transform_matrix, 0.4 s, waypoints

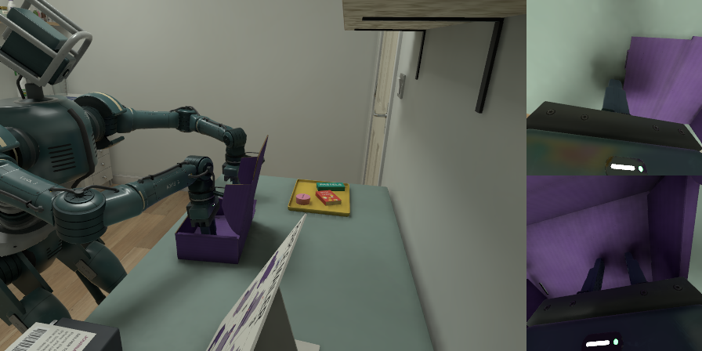R 497 -17 16, 12 1 -99, 7 -100 0, 38. L 480 311 13, 0 8 -100, -7 -99 -8, 0. Base. Camera 789 -811 523, -18 92 -35, 98 19 2
right matrix: 0.990 0.073 0.124 0.497 0.073 -0.997 0.005 -0.017 0.124 0.004 -0.992 0.016; gripper: 0.038
left matrix: 0.998 -0.067 -0.001 0.480 -0.067 -0.995 0.077 0.311 -0.006 -0.077 -0.997 0.013; gripper: 0.000
base: 0.000 0.000 0.000

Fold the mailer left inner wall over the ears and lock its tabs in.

right matrix: 0.990 0.072 0.123 0.498 0.072 -0.997 0.000 -0.018 0.123 0.009 -0.992 0.004
left matrix: 0.997 -0.070 -0.006 0.482 -0.070 -0.995 0.074 0.298 -0.011 -0.074 -0.997 0.012
